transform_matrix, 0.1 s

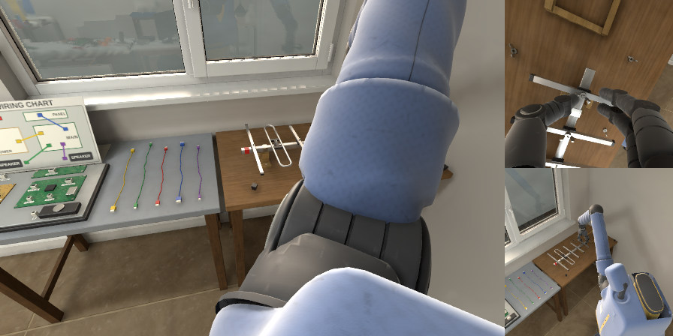R 135 -1045 121, -7 5 -100, -81 58 9, 32, tips 0 -28 177, 15 27 178, -15 26 178. Base. Head -63 40. Camera 91 -85 653, 35 -68 -64, -89 -45 0
matrix: -0.581 -0.811 -0.068 0.135 -0.814 0.579 0.052 -1.045 -0.003 0.085 -0.996 0.121; gripper: 0.032; thumb: 0.000 -0.028 0.177; index: 0.015 0.027 0.178; middle: -0.015 0.026 0.178
base: 0.000 0.000 0.000
head: -1.099 0.694

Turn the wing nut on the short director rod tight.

matrix: -0.602 -0.795 -0.067 0.118 -0.798 0.600 0.055 -1.056 -0.003 0.087 -0.996 0.121; gripper: 0.035; thumb: 0.000 -0.032 0.177; middle: -0.015 0.027 0.178
